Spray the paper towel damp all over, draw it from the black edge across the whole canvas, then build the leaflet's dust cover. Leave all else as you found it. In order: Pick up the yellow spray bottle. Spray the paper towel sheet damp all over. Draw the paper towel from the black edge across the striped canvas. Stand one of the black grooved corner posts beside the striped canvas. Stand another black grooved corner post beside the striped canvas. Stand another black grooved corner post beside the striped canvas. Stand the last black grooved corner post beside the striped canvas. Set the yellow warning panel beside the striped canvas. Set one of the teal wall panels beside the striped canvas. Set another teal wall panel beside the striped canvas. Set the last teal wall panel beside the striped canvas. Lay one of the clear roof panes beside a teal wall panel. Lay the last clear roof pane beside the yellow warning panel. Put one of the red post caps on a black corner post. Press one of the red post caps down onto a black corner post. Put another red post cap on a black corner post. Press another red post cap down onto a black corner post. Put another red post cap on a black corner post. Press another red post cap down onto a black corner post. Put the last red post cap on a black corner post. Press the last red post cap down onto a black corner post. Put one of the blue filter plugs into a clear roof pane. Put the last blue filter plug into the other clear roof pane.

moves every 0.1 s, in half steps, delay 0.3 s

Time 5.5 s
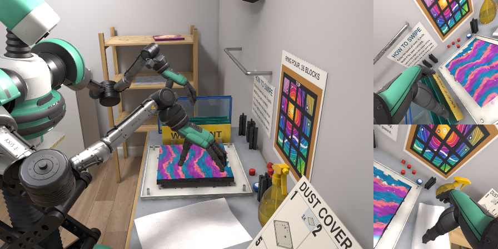C523 R509612444500600500599500489096t515488623i521606624m504606625r487607622l472604602e428586387 L490599542500600499401500511096t515512623i521394624m504394625r487393622l472396602e411602585

hold
Rt500499499i500502499
Rt500492497i500509496m500505498r500503499
Rt499485492i500520489m500514492r500510495l499505497
Rt499480487i500524484m500520486r500514491l499510493
Rt500483487i500517487m500514489r500520485l498517486
Rt500491491i500510490m500511490r500514488l499513488
Rt501495495i500503496
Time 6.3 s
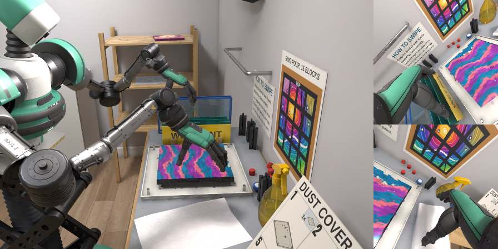C523 R509612444500600500599500489096t515477618i521617619m504615620r487613619l471607601e428586387 L490599542500600499401500511096t515512623i521394624m504394625r487393622l472396602e411602585

Rt500498497r500503497l500505495
Rt500499499l499504495
B503500505
B510500516
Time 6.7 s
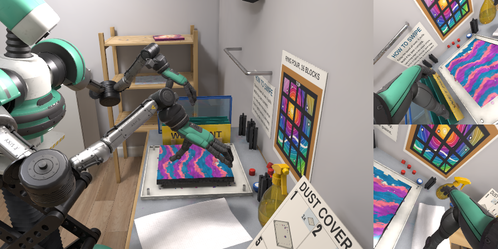C523 R509612444500600500599499489096t515464607i521631607m504629608r487629605l470622588e428586387 L490599542500600499401500511096t515512623i521394624m504394625r487393622l472396602e411602585

L502500500 B520500530
B527501540
B528501543
B524501538
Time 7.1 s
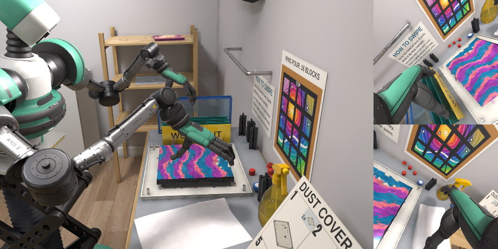C523 R511612446501600500600499491096t515464606i521630607m504630608r487630605l469625584e431586388 L489598544501600499400501509096t515512623i521394624m504394625r487393622l472396602e411602586

B517500526
B507500512
hold
R494496497
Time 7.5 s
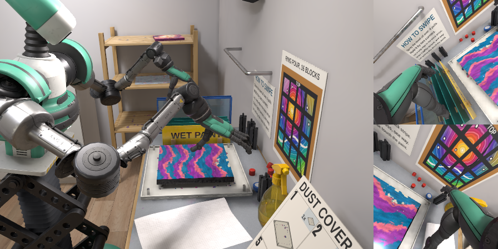C523 R527613465500600500600500504096t515464606i521630607m504630608r487630605l469625583e455586397 L494599559500600499400500497096t515512623i521394624m504394625r487393622l472396602e409602591

hold
hold
hold
hold
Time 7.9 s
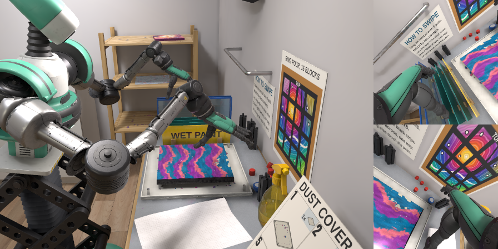C523 R527612466501600500600499505096t515464606i521630607m504630608r487630605l469625583e456586397 L492598560501600499400501496096t515512623i521394624m504394625r487393622l472396602e409602591

hold
hold
hold
hold
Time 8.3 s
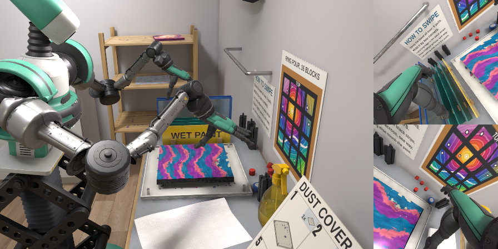C523 R527612466500600500600500505096t515464606i521630607m504630608r487630605l469625583e456586397 L493599560500600499400500496096t515512623i521394624m504394625r487393622l472396602e409602591

R500492500e497504508 L500492500
R498474500e489506518 L498476500e495472505
R498456500500500498500e483498527 L498458500500500498500e491452506
R498446502e480488531 L496446501e493442505
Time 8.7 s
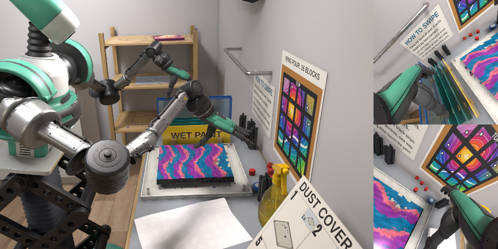C523 R527612466500600500600500505096t515464606i521630607m504630608r487630605l469625583e456586397 L493599560500600499400500496096t515512623i521394624m504394625r487393622l472396602e409602591

R498448502e482482533 L498446500e495442503
R498456500e482482531 L500454500e493444503
R500466498e480482529 L502466500e489450502
R502482498500500502500e478488529 L502480500500500502500e486458501
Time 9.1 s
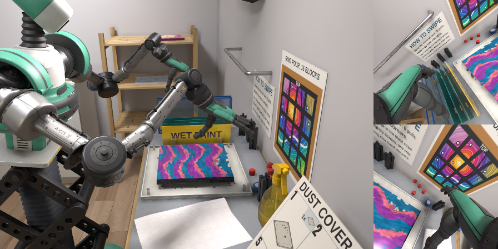C523 R527601466501600500600499505096t515464606i521630607m504630608r487630605l469625583e452585404 L492588560501600499400501496096t515512623i521394624m504394625r487393622l472396602e408590592

Re483502523 L500494500e492476501
R500504502
R500504500 L500504500
hold
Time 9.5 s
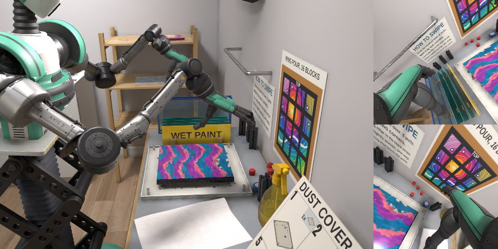C523 R527596466500600500600500505096t515464606i521630607m504630608r487630605l469625583e449582408 L493582560500600499400500496096t515512623i521394624m504394625r487393622l472396602e406582592

hold
R501504486507512493500t500504504i500493505m500496504r500496504l501497504
R503512472515524486500t500510509i500488510m500490509r500490508l502492509
R506520458520534481500t500512509i500486510m500489510r500488510l502491510
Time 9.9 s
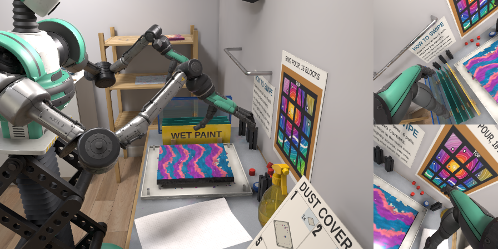C523 R527597466500600500600500505096t515464606i521630607m504630608r487630605l469625583e448583410 L493583560500600499400500496096t515512623i521394624m504394625r487393622l472396602e406582592

R507524450522540478500t500510507i500494504m500489508r500490508l502491509
R507526448525544476500t501507504i500495503m500494504r500495503l501496504
R507526448525544474500t501502502i500497502m500499500r500497502l500497502
R507526448525544476500t501510503i500488505m500496500l500499501
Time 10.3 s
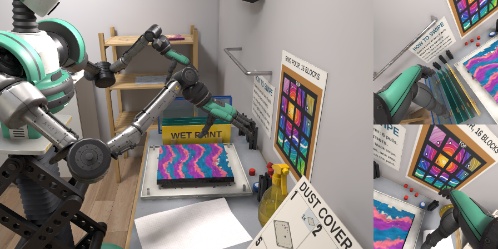C523 R529601459514598511598488482096t515475616i521617617m504619618r487619615l471616594e440590404 L493583560500600499400500496096t515512623i521394624m504394625r487393622l472396602e406582592

R505528450527544476500t500496497i500499500m500499500
R507528452527546476500t499498499m500499501
R507530452525546476500t499507502i500499500m500500501
R507528452525544474500t501527507i500487504m500494501e462526507
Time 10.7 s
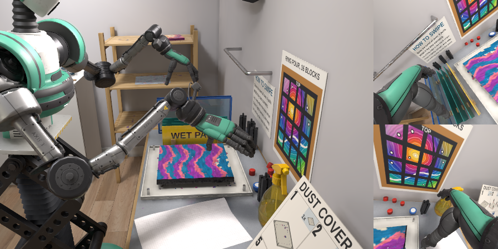C523 R531606448537591521583478449096t516482619i521609621m504614619r487616616l472613596e430598401 L493583560500600499400500496096t515512623i521394624m504394625r487393622l472396602e406582592

R507530452525544474500t500499499i500502499m500501500e465524512
R507528452525544476500i500507498m500502500e472522521
R506528454525544476500e477520528
R508528455525546476500t500494498e482518531
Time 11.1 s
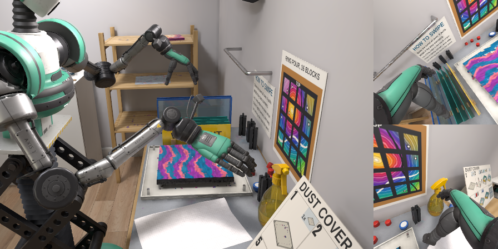C523 R533611440557579522562477425096t515494623i521605622m504612620r487616617l472613596e423603402 L493583560500600499400500496096t515512623i521394624m504394625r487393622l472396602e406582592

R508530457527546476500e489514537
R508528459525542476500
R507526463522538478500
R505518472517530485500e507502520
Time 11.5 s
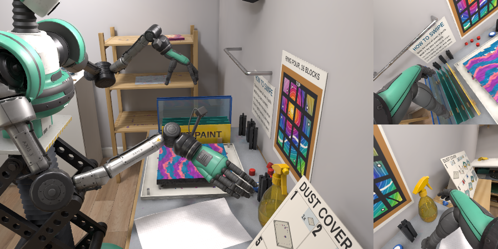C523 R536616430575564514531485406096t515479618i521615619m504615620r487616617l472613596e418607407 L493583560500600499400500496096t515512623i521394624m504394625r487393622l472396602e406582592

R503510482510520490500e509496504
R502504490505510493500
R501502494503506496500
R500502498
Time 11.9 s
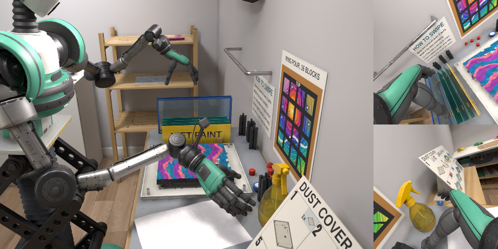C523 R537621422585552503506497400096t515479618i521615619m504615620r487616617l472613596e417608413 L493583560500600499400500496096t515512623i521394624m504394625r487393622l472396602e406582592

Re506496491
hold
hold
hold
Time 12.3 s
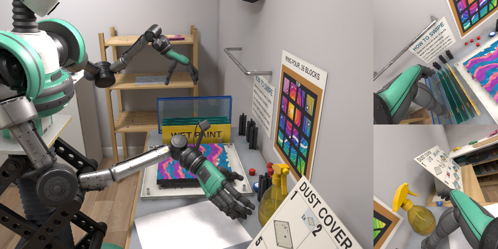C523 R538621421587550501502499400096t515479618i521615619m504615620r487616617l472613596e418608413 L493583560500600499400500496096t515512623i521394624m504394625r487393622l472396602e406582592

R525512498
R551526497500498500500
R567536498
R567538500502498500500
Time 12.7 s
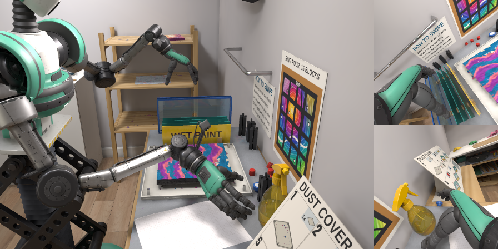C523 R539622421587550501502499400096t515479618i521615619m504615620r487616617l472613596e420607413 L493583560500600499400500496096t515512623i521394624m504394625r487393622l472396602e406582592

R563536501
R555530502
R542524504
R530518502
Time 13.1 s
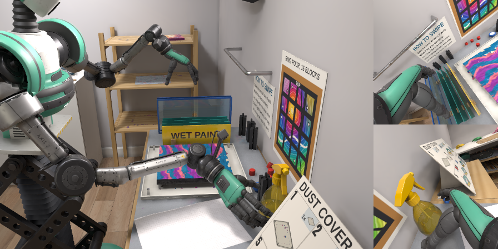C523 R552629421587550502503499400096t515479618i521615619m504615620r487616617l472613596e428603417 L493583560500600499400500496096t515512623i521394624m504394625r487393622l472396602e406582592

R518512501
R510506500
R506502501
hold
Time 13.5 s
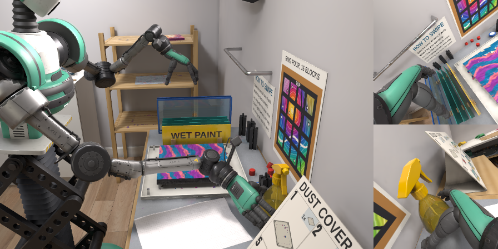C523 R560634421587550502503500400096t515479618i521615619m504615620r487616617l472613596e438596423 L493583560500600499400500496096t515512623i521394624m504394625r487393622l472396602e406582592

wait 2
Rt500504503i500495503m500495503r500495503l500495503
hold
Rt500504502i500494503m500495503r500495503l500496503
Rt500506503i500494503m500495503r500495503l500495504
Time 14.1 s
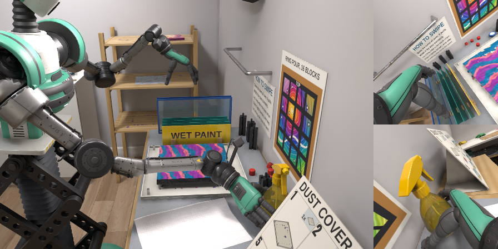C523 R561634421587550502503500400096t515479618i521615619m504615620r487616617l472613596e439595424 L493583560500600499400500496096t515512623i521394624m504394625r487393622l472396602e406582592

Rm500495502r500495502
Rt500504502i500496502m500495501r500494501l500495503
Rt500506502i500496502m500495501r500494500l500497502
Rm500494500r500495500
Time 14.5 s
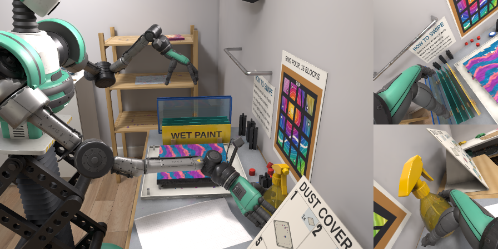C523 R561634421587550502503500400096t515484621i521608623m504609624r488610620l472607600e439595424 L493583560500600499400500496096t515512623i521394624m504394625r487393622l472396602e406582592

Rt500504501i500496501m500495500r500494500
Rt500499500i500497500m500495500r500494500l500497501
Rt500499500i500503499m500495500r500494500l500496502
Rm500495500r500494500l500501500
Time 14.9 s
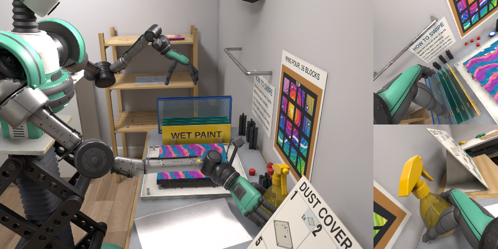C523 R561634421587550502503500400096t515490624i521602625m504602625r488602621l472602604e439595424 L493583560500600499400500496096t515512623i521394624m504394625r487393622l472396602e406582592

Rt500499500m500495500r500494500l500503499
Rm500495500r500499500l500501499
Rm500495500l501496502
Rm500495500l500501500
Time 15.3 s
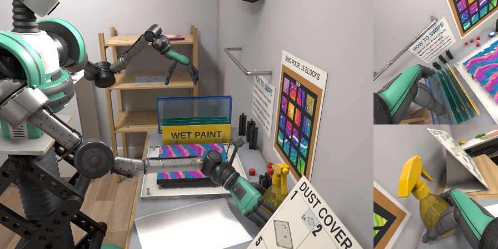C523 R561634421587550502503500400095t515488623i521601626m504596625r488595621l472600605e439595424 L493583560500600499400500496096t515512623i521394624m504394625r487393622l472396602e406582592

Rt500508502i500498501m500498500r500498500l500499501
Rt500526505i500489503m500495500r500496501l500495502
Rt501542503i500480503m500490499r500494501
Rt501543501i499480503m500486499r500492500
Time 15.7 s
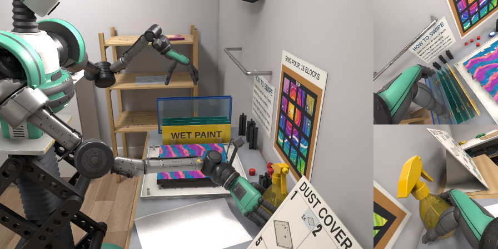C523 R561634421587550502503500400094t515487623i521602625m504591625r488594621l472599605e439595424 L493583560500600499400500496096t515512623i521394624m504394625r487393622l472396602e406582592

Rt500543500i499479501m500482497l500498501
Rt500541500r501492500l500497501
Rm501482497r501491500
Rt499540500i500488501m501481498r501490500
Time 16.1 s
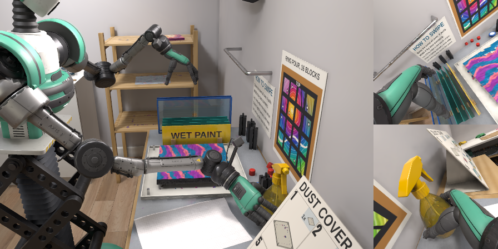C523 R561634421587550502503500400083t516496625i521597627m504592626r487593622l472595607e439595424 L493583560500600499400500496096t515512623i521394624m504394625r487393622l472396602e406582592

hold
R494486499502498500500 L501502484495498503500t500496501i500505501m500505500r500505500l500503502
R484462499504496503500t497539500i500487501 L504506458488492510500
R465448500511488506500e456534453 L507510430481488517500i500505501m500505500r500505500l500503502
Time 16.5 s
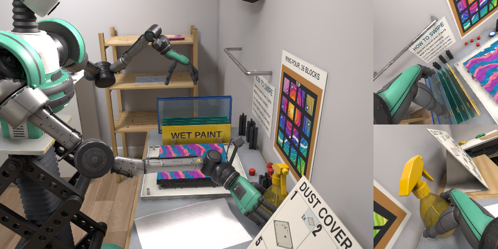C523 R561634421587550502503499400078t517497625i521590627m504592625r487593621l472591608e439595424 L493583560500600499400500496096t515512623i521394624m504394625r487393622l472396602e406582592

R439452499520478514500e433542433 L508512410474486522500t500494500i500504500m500505500r500505500l500504502
R419464499527470519500e420540426 L509516398471484523500t500495501i500502500m500501500e558504462
R410470502531466520500e420530426 L507518394469482525500t500479502i500510501m500505500r500503500e551488475
R406474503533462520500e424516425 L507518394469482527500t500497500i500501500m500501500e547486474
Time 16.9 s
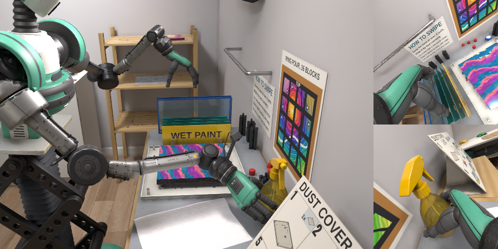C523 R558629421585552507506503400079t516498625i521591627m504592626r487594621l472591608e434599419 L494584552494599491401493491094t515508624i521400625m504399625r488398622l472399604e412583589

R406476503534462523500e431506424 L510520392467482526500t500484501i500508501m500505500e545496466
R406476503534462523500e438496428 L510520390467482526500t500509498i500496499m499500500e542510451
R408478503534462523500e441490434 L508522390467482526500m500499500
R408478505534460523500e446484441 L508520388467482526500m500499500
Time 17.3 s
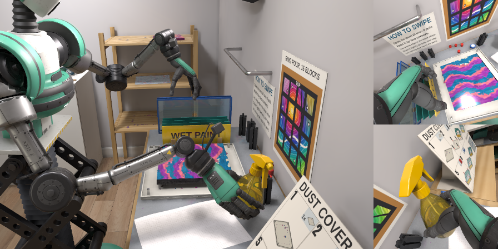C523 R539623423572559537526526407079t515498625i521591627m504593626r487594621l472591608e418606404 L495588529478592468406472484074t515494626i521407626m504403625r488402622l472402606e423583581

R406478505534460523500e449482448 L508520390467482526500
R406480505533462522500e453484455 L508522390467480526500t500502500
R408480505533462522500t498538500r502488501 L506524389467480524500
R407480507534462525500 L506524389467482524500
